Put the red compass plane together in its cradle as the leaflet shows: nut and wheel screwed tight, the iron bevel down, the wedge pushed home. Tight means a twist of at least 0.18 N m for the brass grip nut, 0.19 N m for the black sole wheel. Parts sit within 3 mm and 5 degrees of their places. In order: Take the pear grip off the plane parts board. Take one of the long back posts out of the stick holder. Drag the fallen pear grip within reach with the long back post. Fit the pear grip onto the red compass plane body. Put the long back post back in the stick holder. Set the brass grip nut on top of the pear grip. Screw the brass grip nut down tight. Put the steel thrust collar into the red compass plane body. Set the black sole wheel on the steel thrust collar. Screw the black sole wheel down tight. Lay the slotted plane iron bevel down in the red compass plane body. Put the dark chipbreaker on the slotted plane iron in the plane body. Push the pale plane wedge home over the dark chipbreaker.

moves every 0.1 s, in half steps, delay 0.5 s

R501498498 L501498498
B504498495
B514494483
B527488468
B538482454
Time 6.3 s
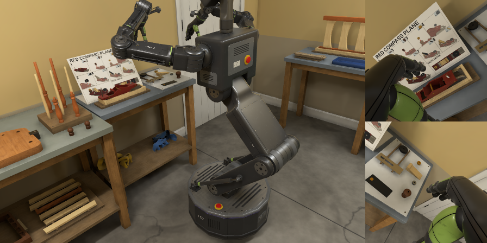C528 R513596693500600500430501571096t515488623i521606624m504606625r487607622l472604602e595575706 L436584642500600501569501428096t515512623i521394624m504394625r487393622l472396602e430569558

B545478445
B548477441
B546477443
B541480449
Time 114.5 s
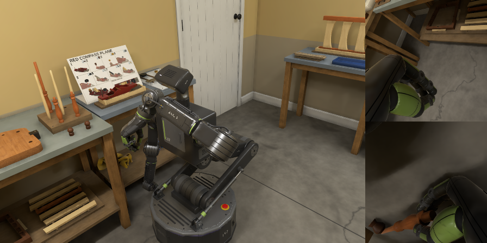C528 R447848644548516586492599486017t516526624i525557625m506557625r490543556l478541551e437743613 L445648474505600491600496505000t516459623i524450625m506451625r490459560l478460555e525630440

R509498491500514500500
R510498490500514500500
R509498491500512500500
R509498491500512500500
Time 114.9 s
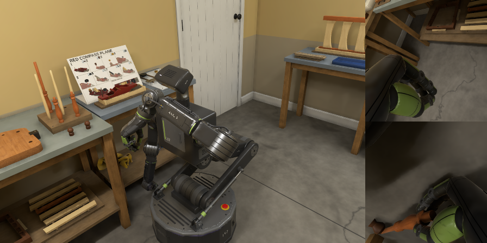C528 R449848642557516580490599487017t516526624i525557625m506557625r490543556l478541551e437743613 L445648474505600491600496505000t516459623i524450625m506451625r490459560l478460555e525630440

R509498491500514500500
R509498491501514498500
R507498490501514498500
R505498489500514500500
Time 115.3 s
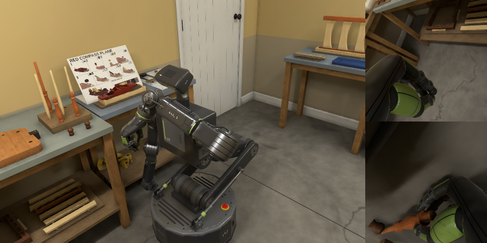C528 R451848639565517574488599488017t516526624i525557625m506557625r490543556l478541551e437743613 L445648474505600491600496505000t516459623i524450625m506451625r490459560l478460555e525630440

R504498491500514500500
R506498492500514500500
R505498489500514500500
R505498489500514500500
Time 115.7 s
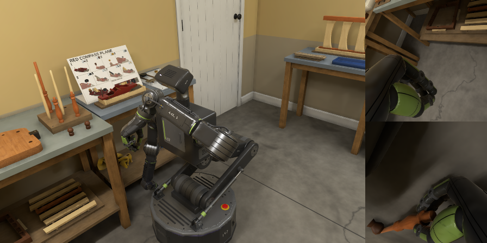C528 R453848637573516566488599489017t516526624i525557625m506557625r490543556l478541551e437743612 L445648474505600491600496505000t516459623i524450625m506451625r490459560l478460555e525630440

R505498489500514500500
R505498489500514500500
R505498489503512500500
R504498488501512498500
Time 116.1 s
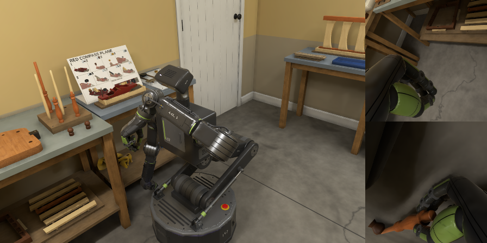C528 R454848635579517559486599490017t516526624i525557625m506557625r490543556l478541551e437743612 L445648474505600491600496505000t516459623i524450625m506451625r490459560l478460555e525630440

R503498490500510500500
R503498495500508500500t501528491m500489495
R502498497500508500500
R501498496
